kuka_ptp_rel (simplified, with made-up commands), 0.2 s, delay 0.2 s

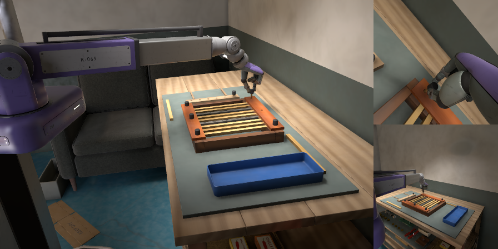R joints -37 85 256 -5 -48 8, 724 514 102, 0 0 -100, 86 51 0, 0, tips 15 37 121, 16 63 122, 7 32 71, -8 28 65, -17 31 57. Torso joints 686. Base. Camera 663 -749 521, -16 90 -41, 99 14 -7

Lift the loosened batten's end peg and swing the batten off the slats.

PTP_REL {A1 0.37, A2 -0.43, A3 10.8, A4 0.27, A5 0.45, A6 -0.45}
